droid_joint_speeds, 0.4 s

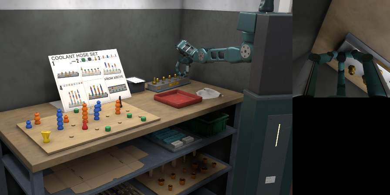R joints -15 71 30 -44 -73 -103, 764 96 64, 29 -2 -96, -56 81 -18, 26, tips 0 -21 152, 19 11 152, -19 11 152. Torso joints 558. Base. Camera -1182 781 548, 93 -20 -31, -21 -98 2

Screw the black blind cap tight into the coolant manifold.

[0.16, -0.36, 0.83, 0.71, 0.21, -1.15, 0.80, 0.000, -0.007, 0.000, 0.004, 0.004, 0.000, -0.005, 0.003, 0.000, 0.000, 0.000, 0.000, 0.000]
